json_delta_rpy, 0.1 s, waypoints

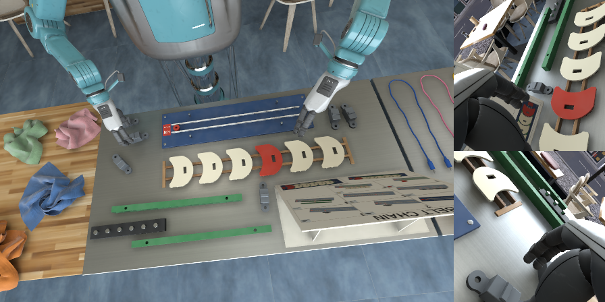R 357 -266 70, 0 0 -100, 98 19 0, 58, tips 15 13 124, 21 84 125, 4 87 125. L 458 328 185, -1 0 -100, -75 66 0, 96, tips 15 12 123, 21 -106 124, 4 -106 125. Base. Camera 755 119 736, -38 -5 -93, 11 99 -10

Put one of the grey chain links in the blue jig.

{"right": {"position": {"x": -2.0, "y": -1.0, "z": -17.0}, "rotation": {"roll": 0.0, "pitch": 0.0, "yaw": 0.5}, "grip": 0.59, "thumb": {"thumb_x": -0.7, "thumb_y": -3.1, "thumb_z": -0.4}, "index": {"index_x": 0.0, "index_y": 0.7, "index_z": -0.2}, "middle": {"middle_x": 0.0, "middle_y": -2.1, "middle_z": 0.7}}, "left": {"position": {"x": -6.2, "y": 53.6, "z": -30.5}, "rotation": {"roll": -0.1, "pitch": -0.3, "yaw": -12.5}}, "base": {"forward": -0.5, "left": 0.1, "turn_left": 0.0}}
